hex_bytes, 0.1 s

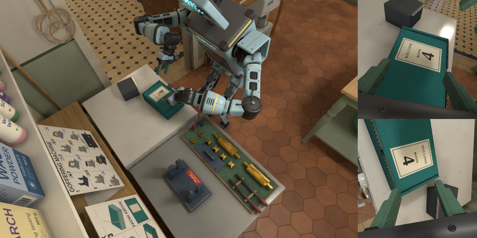R -191 921 894, -39 83 -39, -59 -56 -58, 55. L -161 964 752, -62 56 55, 66 1 75, 88. Base. Camera 1108, -8 85 52, 100 9 0

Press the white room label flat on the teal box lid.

8008008008008008007F97F97FD7F8800800800345800800800
